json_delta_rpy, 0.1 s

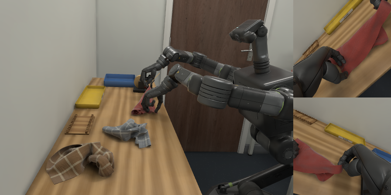R 590 -258 883, 12 26 -96, 99 -8 11, 0, tips 14 58 113, 21 47 121, 5 46 113, -10 40 66, -21 40 59. L 576 -73 815, 3 -3 -100, -97 23 -3, 24, tips 15 -27 124, 23 -66 126, 6 -66 125, -10 -40 66, -21 -39 60. Base. Camera 710 984 1231, -9 -94 -32, -100 8 6

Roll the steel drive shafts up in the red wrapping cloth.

{"right": {"grip": 0.72}, "left": {"position": {"x": 0.5, "y": -1.0, "z": 0.1}, "grip": 0.17, "index": {"index_x": 0.0, "index_y": 1.7, "index_z": 0.1}, "middle": {"middle_x": 0.0, "middle_y": 1.7, "middle_z": -0.8}}}
